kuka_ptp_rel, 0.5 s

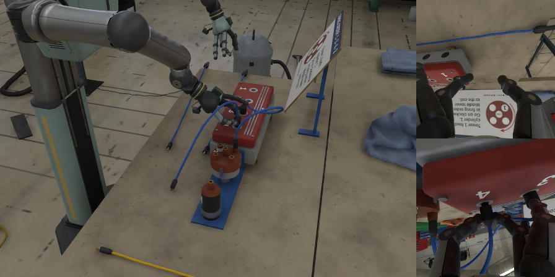R joints 98 16 -127 107 -42 -53 85, 618 -39 957, 78 11 -62, -1 99 16, 14, tips 0 -13 142, 23 83 143, 0 19 148, -23 77 146. L joints 85 91 -92 122 -56 -12 14, 487 418 1006, 47 -10 -88, 22 98 0, 45, tips 0 32 145, 23 -103 129, 0 -31 146, -23 -102 129. Torso joints 798. Base. Camera 865 -1123 1682, -25 77 -59, 95 30 -1

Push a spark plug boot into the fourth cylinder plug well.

R: PTP_REL {A1 4.07, A2 3.94, A3 -0.29, A4 5.14, A5 4.36, A6 1.66, A7 -6.48}
R: GRIP(0.0)
L: PTP_REL {A1 0.08, A2 0.76, A3 0.08, A4 1.07, A5 0.00, A6 -0.29, A7 0.20}
SET_torso({t1 0.8})
SET_base({forward 0.1, left 0.1, turn_left 0.04})
